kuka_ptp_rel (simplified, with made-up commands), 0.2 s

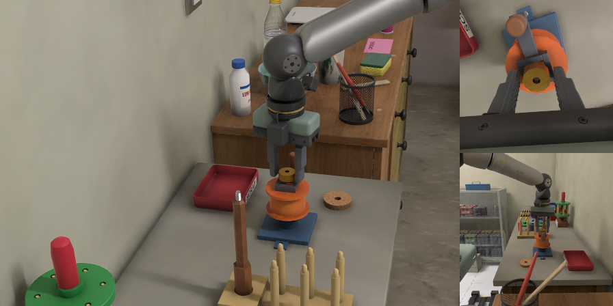R joints 43 33 66 99 -32 70 -46, 535 35 887, 0 0 -100, -97 23 0, 40. Torso joints 345. Camera 293 1104 1518, 27 -84 -47, -96 -28 -5

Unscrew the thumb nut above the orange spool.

PTP_REL {A1 -2.91, A2 -3.11, A3 -5.67, A4 0.01, A5 4.22, A6 -1.71, A7 20.65}
